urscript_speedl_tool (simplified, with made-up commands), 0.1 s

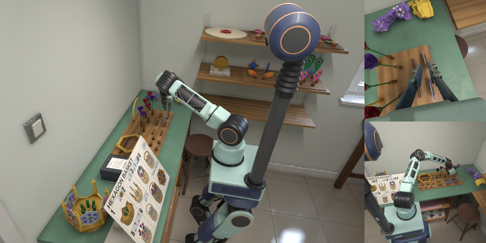R -58 859 1454, 8 87 49, 99 0 -15, 20. Base. Camera 970, 3 55 83, 100 -6 0

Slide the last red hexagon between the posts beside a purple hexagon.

speedl(in_tool([-0.004, 0.001, 0.133, 0.00, 0.00, 0.00]), a=5)
rq_move(218)
set_base([0.000, 0.000, 0.00])
